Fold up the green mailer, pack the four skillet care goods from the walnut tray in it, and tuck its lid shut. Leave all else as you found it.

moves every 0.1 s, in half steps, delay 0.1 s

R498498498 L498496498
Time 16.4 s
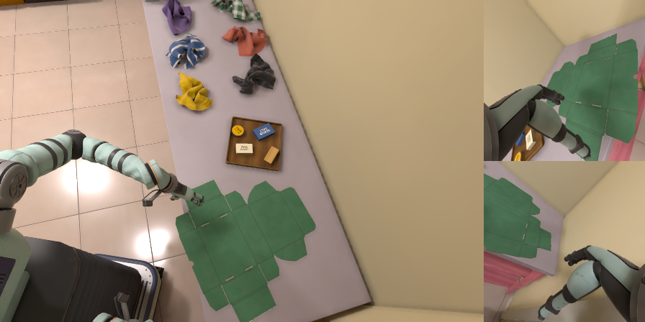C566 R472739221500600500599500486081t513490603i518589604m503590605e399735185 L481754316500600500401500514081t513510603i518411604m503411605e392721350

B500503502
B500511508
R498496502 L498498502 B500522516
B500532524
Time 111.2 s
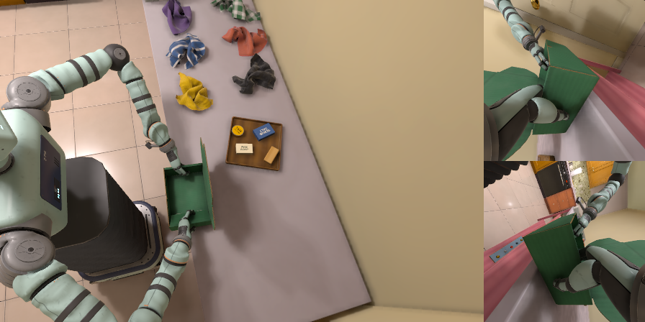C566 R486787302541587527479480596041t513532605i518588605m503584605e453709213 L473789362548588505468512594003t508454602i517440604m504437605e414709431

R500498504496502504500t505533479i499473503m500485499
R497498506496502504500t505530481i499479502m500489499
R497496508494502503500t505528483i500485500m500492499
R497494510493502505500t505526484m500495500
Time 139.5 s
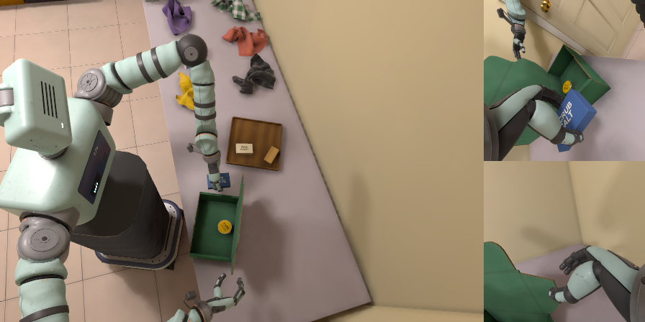C566 R520745252525550583596500471036t513515604i518564605m503564605e429687197 L507769338527596504489499599050t513492605i517429605m503429605e483667405

L488496402498512500500
L492500427498510500500t499486499i500509500m501505500
L495510455
L496522477498504500500e507524469
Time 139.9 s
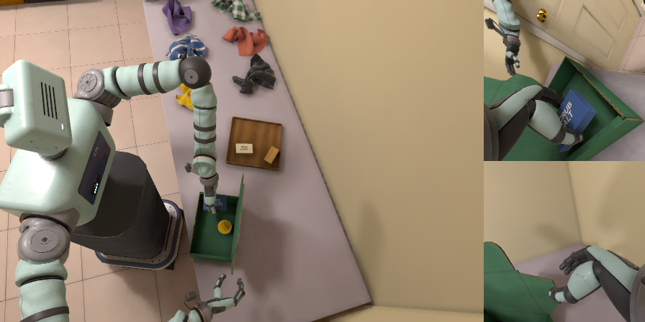C566 R520745251525550583596500471036t513515604i518564605m503564605e429687197 L505770318528596501498499600051t512492605i518429605m503429605e487668386

L497544492e512544481
L498562500500500500500e515562494
L500564504
L498556504
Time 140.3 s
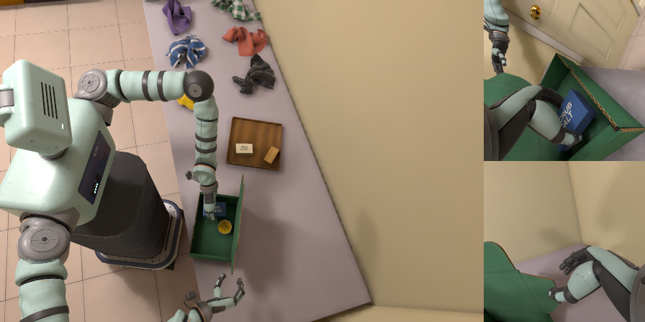C566 R520745252525550583596500471036t513515604i518564605m503564605e429687197 L505782316527596501499499600051t512492605i518429606m504429606e489678381

L496546502
L498532502
L498514502t502486498m499505499
hold
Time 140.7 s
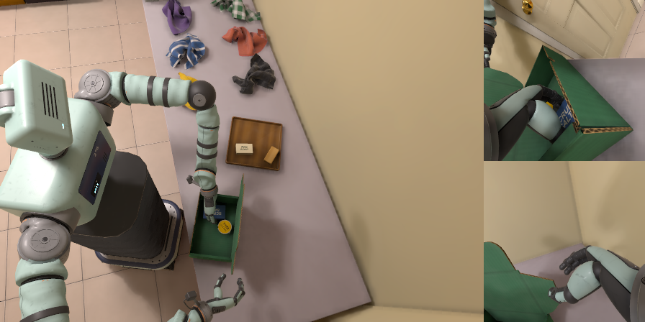C566 R520745252525550583596500471036t513515604i518564605m503564605e429687197 L505791316527596501499499600051t511492605i518429606m504429605e491688381

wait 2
L498500504t502489500i500506500m500503500
Lt500496500i500502500m500501500
Lt500501500i500499500m500499500
Lt500501500i500499500m500499500
Lt500502500i500498500m500498500
Lt500502500i500497500m500498500
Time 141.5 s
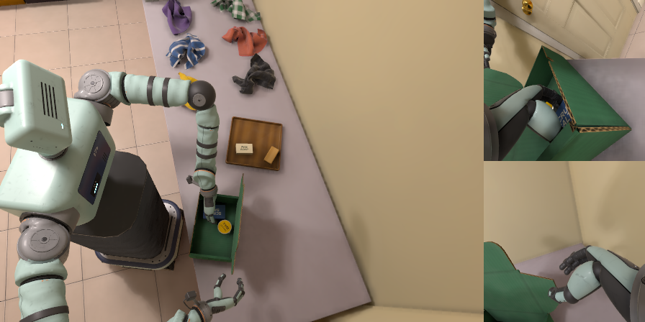C566 R520745252525550583596500471036t513515604i518564605m503564605e429687197 L505792316528596500499500600054t511494604i517428606m503427605e491689382

Lt500506500i500494500m500495500
Lt501506500i501491500m500495500
Li501491500
Lt502504500i501493499
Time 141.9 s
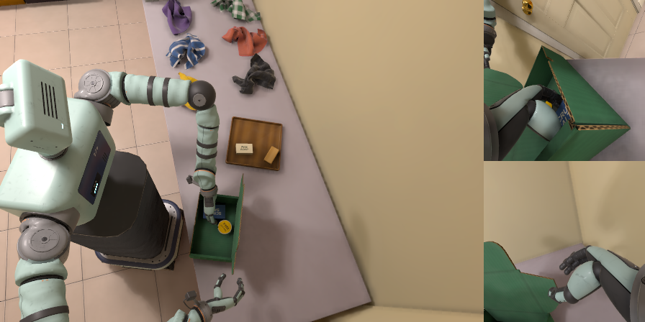C566 R520745252525550583596500471036t513515604i518564605m503564605e429687197 L505792316527596500499500600064t511498604i517422606m503422605e491689382

L498492502i501496499m501499500
L498466502i501498499
L500436502t501500500i500503500
L498418502t500499500i500504500
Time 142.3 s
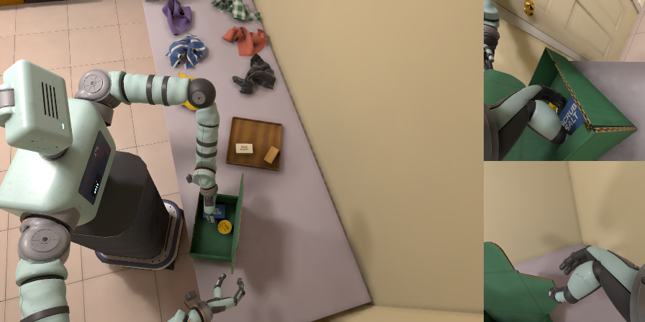C566 R520745252525550583596500471036t513515604i518564605m503564605e429687197 L505787316527596501499499600070t513502604i518417605m504421605e491686382

L498416504
L501434510i500502500
L506458521500500502500
L516478540500500504500
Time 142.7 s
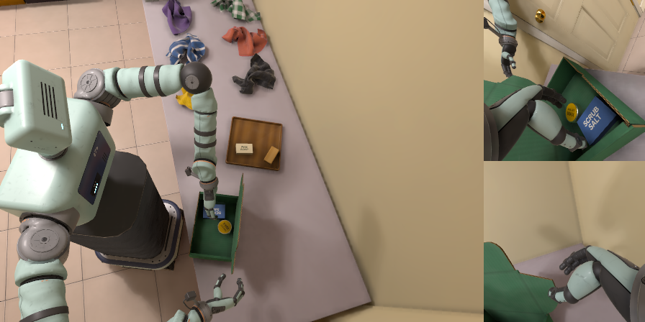C566 R520745251525550583596500471036t513515604i518564605m503564605e429687197 L505772317528596501499499600067t513501604i518421605m504421605e488671383

L524490563499500508500
L533494592499498510500
L542494615501498512500
L547494626501500514500
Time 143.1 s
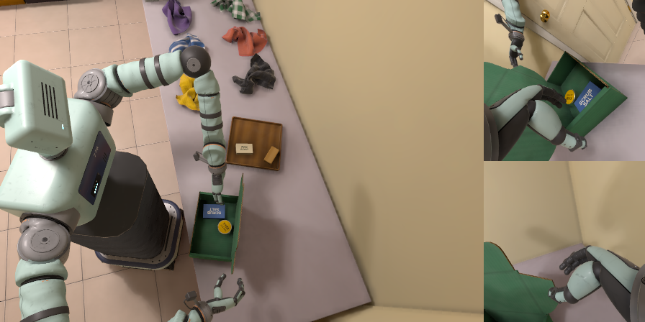C566 R520745252525550583596500471036t513515604i518564605m503564605e429687197 L512770334521598500499500600067t513501604i518421605m504421605e486670397

L547496628501500514500e474526594
L549498628501498514500e473532582
L551504628501498514500e480534558
L554510622501498514500
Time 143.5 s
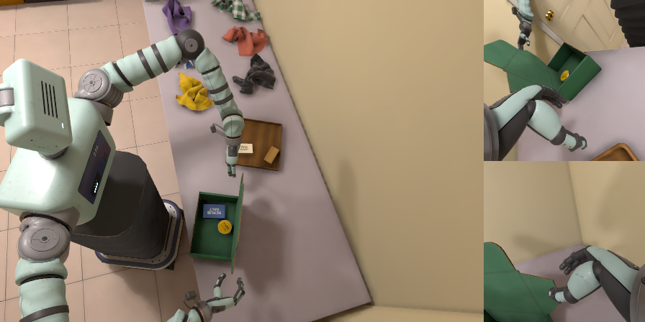C566 R520745252525550583596500471036t513515604i518564605m503564605e429687197 L523770362511599500498500600067t513501604i518421605m504421605e480675418

L555514612501498512500
L545520591501500510500
L531522566501500508500
L518528538
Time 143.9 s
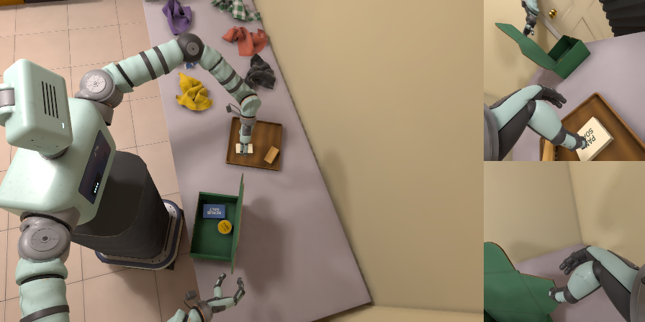C566 R520745252525550583596500471036t513515604i518564605m503564605e429687197 L533774385501600500498500600067t513501604i518421605m504421605e479684424

L508532517500498502500
L503518506
hold
L496498500
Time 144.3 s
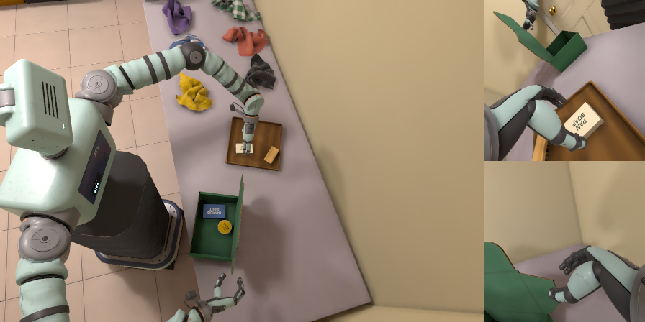C566 R520745252525550583596500471036t513515604i518564605m503564605e429687197 L536779389499600500497500600067t513501604i518421605m504421605e481692423

hold
L498502500t500497500i500505500m500503500
L498522498t500495500m500505500
L496540498t500497500i500502500m500501500
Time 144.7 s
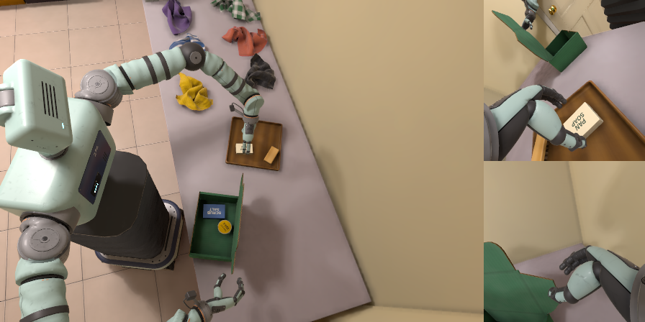C566 R520745252525550583596500471036t513515604i518564605m503564605e429687197 L536780389500600500497500600063t513499604i518424605m504423605e481692423

L496546500500500498500t500494501i500504501m500501500
L498542500t500498500i500501500m500502500
L498524500t500496500i500504500m500502500
Lt500492500i500506500m500503500
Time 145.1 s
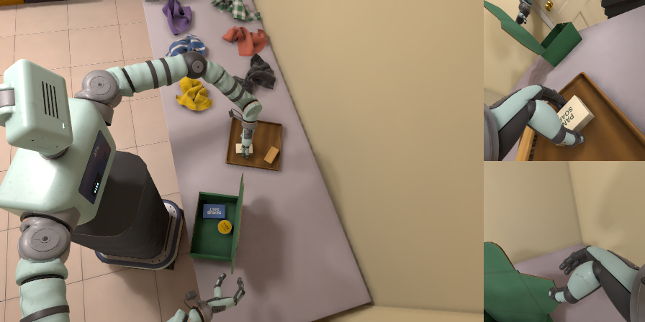C566 R520745252525550583596500471036t513515604i518564605m503564605e429687197 L535791388500600500497500600056t513494605i518427605m504425605e482700420

Lt499501500i500499500m500501500
hold
Lt500499500i500503500m500503500
Lm500505500
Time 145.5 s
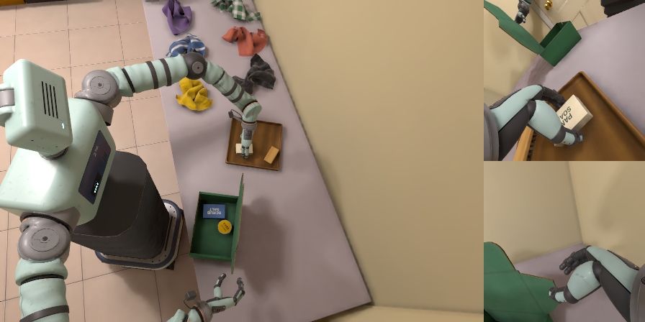C566 R520745252525550583596500471036t513515604i518564605m503564605e429687197 L535791388500600500497500600054t513493605i518428605m504427605e482701420

Lm500505500
Lt500496500i500505500m500505500
Li500505500m500505500
Lt500501500i499500500m500505500
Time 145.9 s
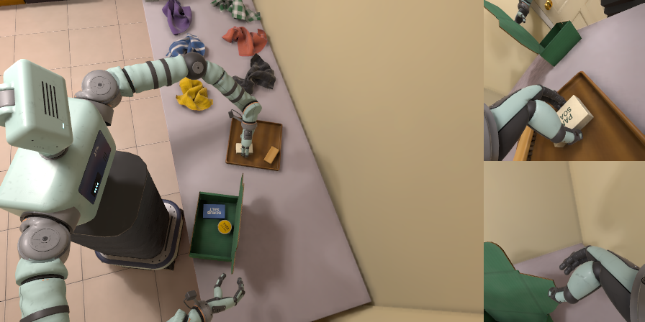C566 R520745252525550583596500471036t513515604i518564605m503564605e429687197 L535791388500600500497500600044t513490605i518434605m504433606e482701420

Lt500500499i500501500m500501500
Lt500494499i500504499m500501499
Lt500487499i500508499m500502499
Lt501485499i500509499m500504499
